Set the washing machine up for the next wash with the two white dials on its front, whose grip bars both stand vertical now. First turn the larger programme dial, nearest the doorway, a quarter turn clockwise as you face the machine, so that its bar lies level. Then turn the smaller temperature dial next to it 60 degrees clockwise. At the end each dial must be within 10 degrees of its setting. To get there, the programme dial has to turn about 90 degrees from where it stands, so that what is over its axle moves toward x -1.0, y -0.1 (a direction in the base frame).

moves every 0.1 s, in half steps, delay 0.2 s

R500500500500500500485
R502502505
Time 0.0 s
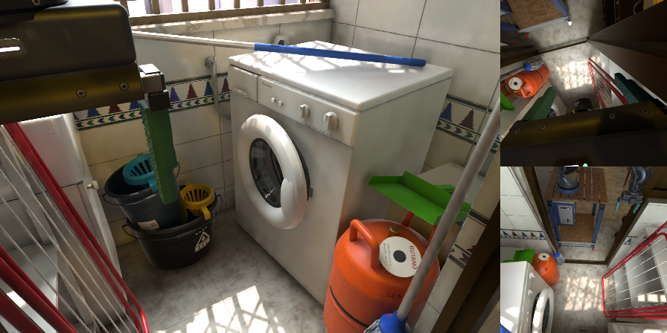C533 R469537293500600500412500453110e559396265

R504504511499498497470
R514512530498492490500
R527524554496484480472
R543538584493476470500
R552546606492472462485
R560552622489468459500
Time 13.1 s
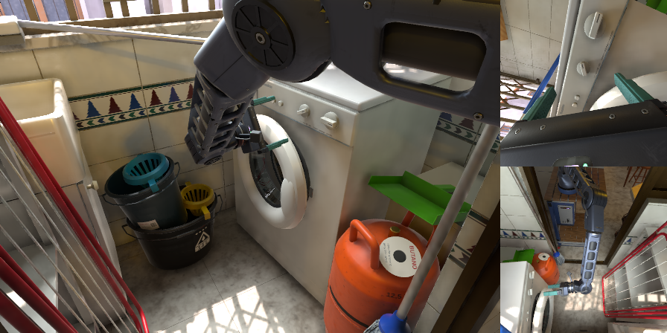C533 R517591454580500560530586460110e510508334

hold
hold
hold
hold
hold
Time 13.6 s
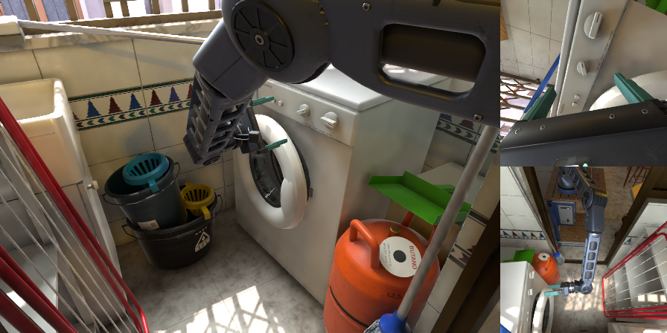C533 R516591454580500560530586460110e510508334

hold
hold
hold
hold
hold
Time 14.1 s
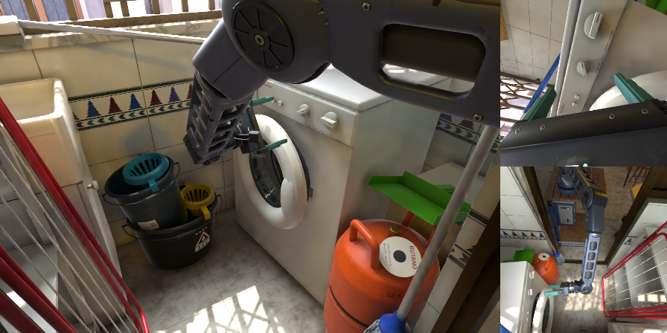C533 R516591454580500560530586460110e510508334

hold
hold
hold
hold
hold
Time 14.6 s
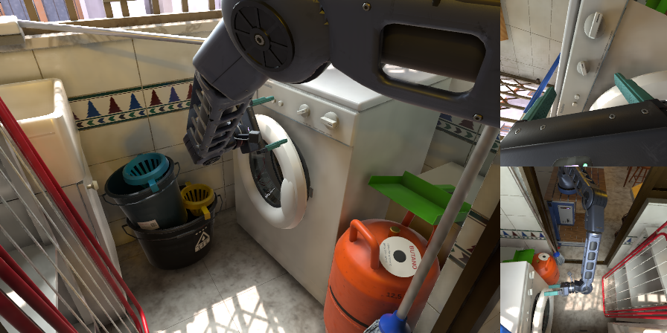C533 R516591454580500560530586460110e510508334

done
